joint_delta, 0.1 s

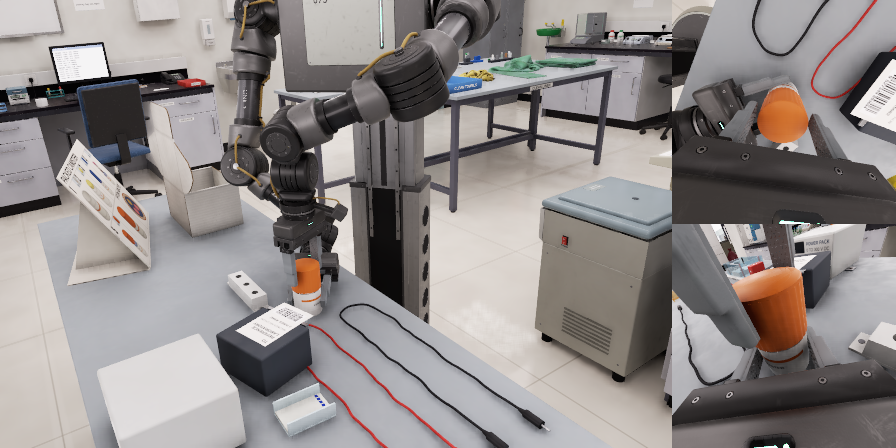R joints 20 7 -101 71 65 -25 -144, 456 17 29, 91 30 -27, 31 -95 0, 56. L joints 74 0 -107 83 -71 -14 74, 452 15 93, 0 0 -100, 99 -15 0, 72. Torso joints 887. Base. Camera 1265 486 580, -83 -40 -38, -41 91 -6

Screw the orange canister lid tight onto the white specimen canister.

R500500500501500499500491 L501500501501499500501476 B500500500
